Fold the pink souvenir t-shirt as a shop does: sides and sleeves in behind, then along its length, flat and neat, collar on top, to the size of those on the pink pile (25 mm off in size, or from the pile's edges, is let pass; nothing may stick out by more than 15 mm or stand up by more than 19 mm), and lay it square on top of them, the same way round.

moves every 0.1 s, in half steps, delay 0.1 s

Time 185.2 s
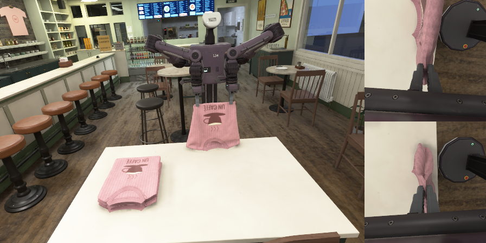C525 R518615552500600501498499600005e456522586 L570615553500600501499499600007e635518578

hold
hold
hold
hold
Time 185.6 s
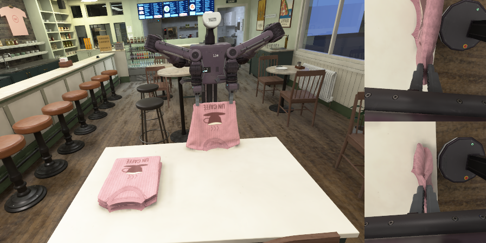C525 R518614554500600500498500600005e455521586 L570615555500600500499500600007e635518578

hold
hold
hold
hold
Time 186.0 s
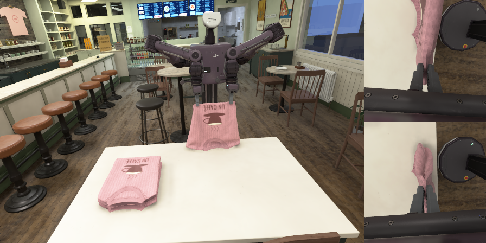C525 R518615553500600501498499600005e455522586 L570615554500600500499500600007e635518578

hold
hold
hold
hold
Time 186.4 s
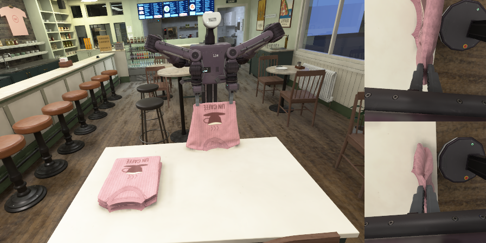C525 R518615553500600500498500600005e455522586 L570615554500600500499500600007e635518578

hold
hold
hold
hold
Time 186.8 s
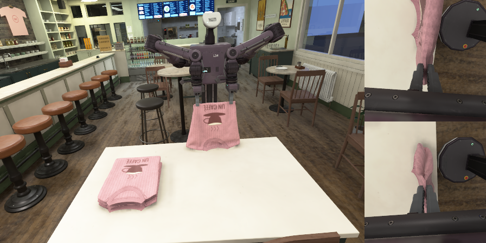C525 R518615553500600500498500600005e455522586 L570615554500600500499500600007e635518578

hold
hold
hold
hold
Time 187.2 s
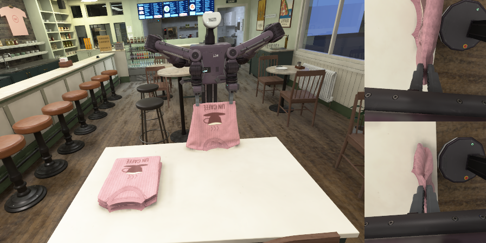C525 R518615553500600500498500600005e455522586 L570615554500600500499500600007e635518578

hold
hold
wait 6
R500498506 L501498504
R501498509500502500500 L500498506
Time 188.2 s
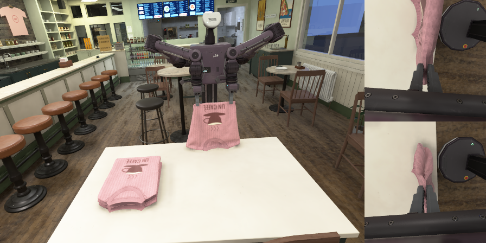C525 R518615553500600500498500600005e455522586 L570615554500600500499500600007e635518578

R503498511 L501498511
R501500515 L501498515
R501500521 L500498519
R503498524 L501498523
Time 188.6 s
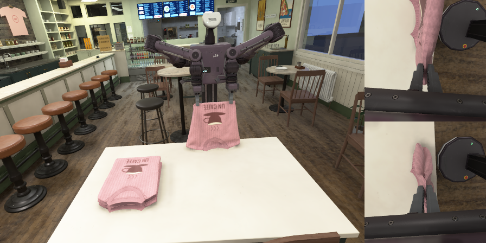C525 R518615555500600500499500600005e455522587 L570615556500600500499500600007e636518579

R502498526 L502500526
R502500526 L501500528
R502500526 L501500528
R501500528 L504500527
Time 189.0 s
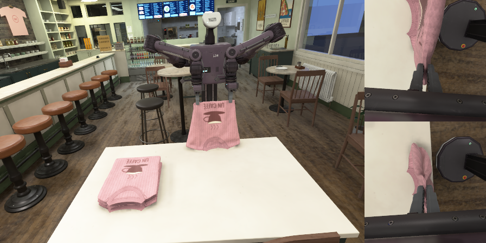C525 R518615560500600500499500600005e453522587 L570615561500600500499500600007e637518579

R501500528 L504500527
R501502528 L501500528
R501504528 L501502530
R501504528 L501506528
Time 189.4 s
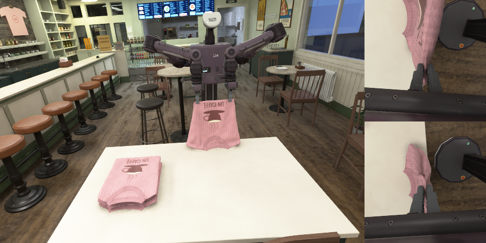C525 R519615566500600500499500600005e452522588 L571615566500600500499500600007e638518580

R502508520 L502510520
R502514513 L500514513
R501520509e506504494 L499520508
R501524504 L501524504
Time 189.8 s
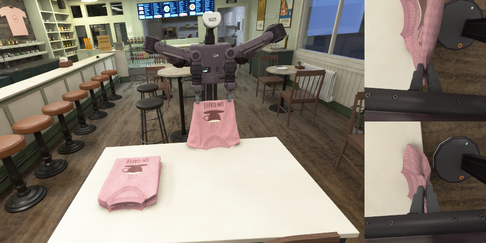C525 R519618570500600500499500600005e452523588 L571618571500600500499500600007e639519579

R499524502 L501526504
R499524504 L501524503
R501524503 L499522502e490506491
R501522503 L499522502
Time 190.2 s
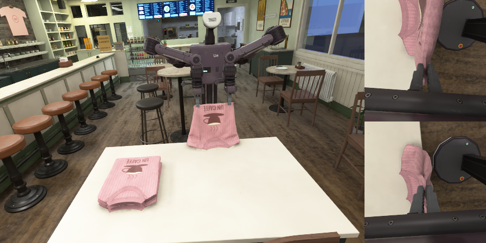C525 R519623570500600500499500600005e453525586 L571623571500600500499500600007e638522577

R499522502 L499522502
R499520502 L501520503
R500516500 L500516500
R500512500 L500512500
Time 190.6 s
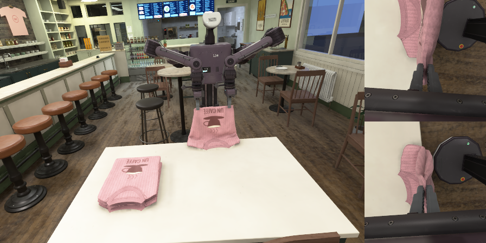C525 R519629570500600500499500600005e453528584 L571629571500600500499500600007e636524575

R499508502 L500508500
R501506503 L499506502
hold
hold
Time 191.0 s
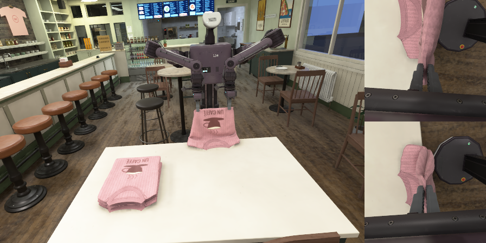C525 R519631570500600500499500600005e454529583 L571631570500600500499500600007e635525574

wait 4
R498498499 L501498498
R498498493 L502498494
R500496487498500499500 L502496488
R500496481 L501494479
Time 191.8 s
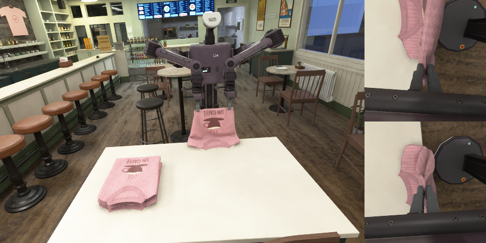C525 R519631569500600500499500600005e454530583 L571631570500600500499500600007e635525574

R501494473 L501494473
R501494471 L499494470
R501494466e512494496 L499494466
R501494466 L501494466
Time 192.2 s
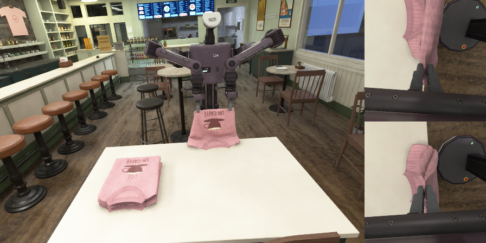C525 R519630563500600500499500600005e454529583 L571630564500600500499500600007e635525574

R501494466 L501496466
R501496466 L501496466
R501498466 L501498466
R501498466 L501498466
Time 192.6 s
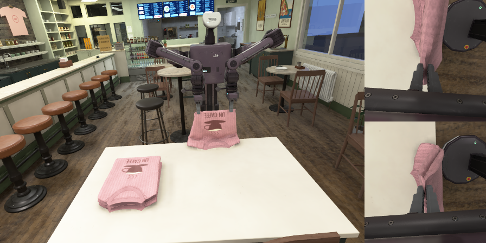C525 R519629555500600500499500600005e457529582 L571629556500600500499500600007e634525574

R501498466 L501498466498500499500
R499496466 L501496466e483496494
R501496466 L501496466
R501498466 L499496466
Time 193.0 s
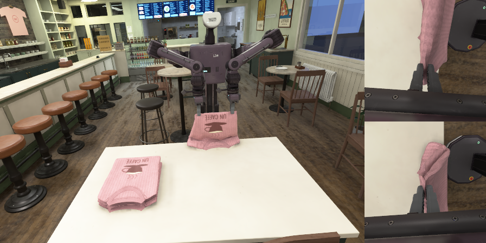C525 R519629547500600500499500600005e459529580 L571629548500600500499500600007e632525573

R501498466 L501498466
R501498466 L501498466
R501498466e525498489 L501498466
R500498468 L500498468
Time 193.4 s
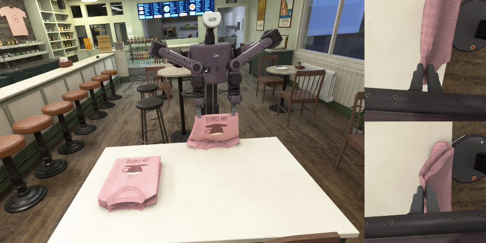C525 R519629539500600500499500600005e462530578 L571629539500600500499500600007e630525572

R501496473 L501498473
R501498479 L501498479
R501498485 L501498485
R501498492 L501498492
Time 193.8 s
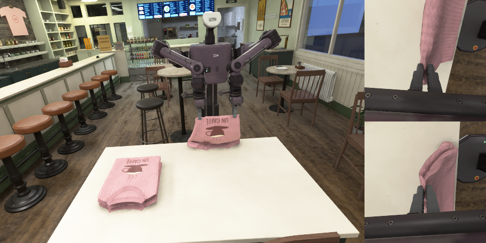C525 R519629532500600500499500600005e466529577 L571629533500600500499500600007e627526570

hold
R499498502
hold
hold
hold
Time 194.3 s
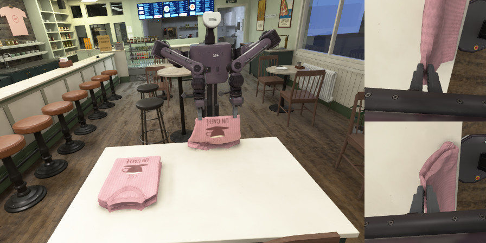C525 R519629531500600499499501600005e467530576 L571629531500600500499500600007e627526570

hold
R499498502
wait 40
R500498506 L500498506
R501498511502498501500 L499498510502502501500
R501498517 L499498516
R500500525 L501498523500500500500
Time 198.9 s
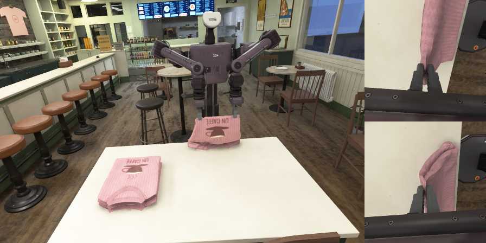C525 R519629531500600500499500600005e467530576 L571629532500600500499500600007e627526570

R498500531 L501498530
R499498535 L499498535
R499498540 L499500540
R499498542 L499500542
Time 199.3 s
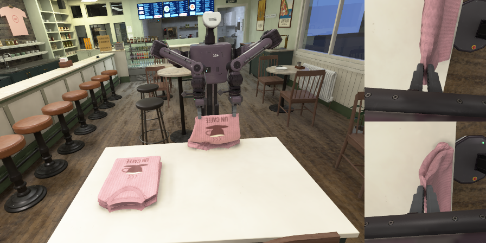C525 R519629537500600500498500600005e464529578 L571629538500600500499500600007e629526571

R499498542 L499500542
R501500542e491496508 L499498540
R501500542 L501498542e504494506
R499498542 L501498542
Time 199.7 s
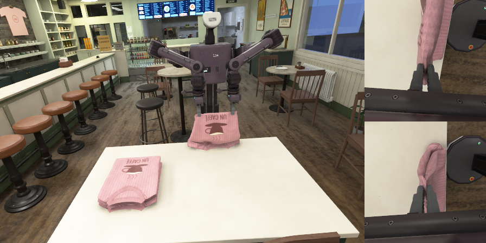C525 R519629546500600500498500600005e460529580 L571629546500600500499500600007e632526573

R499498542 L499498542
R499500542 L499500542
R499498542 L501498542
R500496544 L501498542
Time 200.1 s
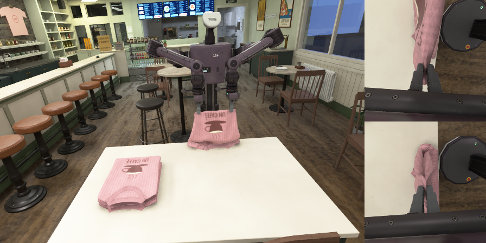C525 R519629555500600500498500600005e457528582 L571629555500600500499500600007e634525574

R500496544 L500496544
R500496544 L500496544
R499496542 L499496542
R499494540 L499494540
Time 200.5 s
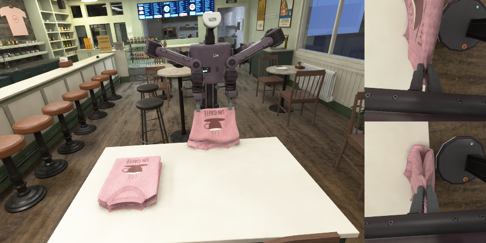C525 R519628564500600500498500600005e454528583 L571628564500600500499500600007e636524575

R500490538e496490507 L501490536
R501484536 L501484534
R501476528 L501476528
R500470519 L500470519
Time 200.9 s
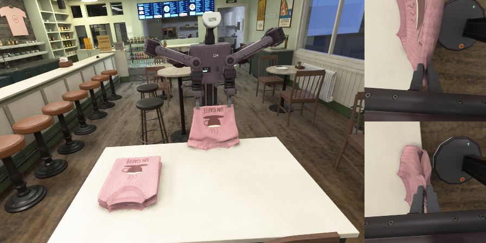C525 R519626572500600500498500600005e453527585 L571626572500600500499500600007e637523576

R499472508 L499472508
R500478500 L500476500
R499484496 L499482497
R499488496 L499488497e498490506
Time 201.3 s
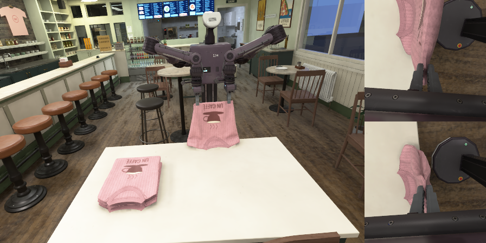C525 R519621574500600500498500600005e451524587 L571621574500600500499500600007e638521578

R500492500 L500494500
hold
hold
hold
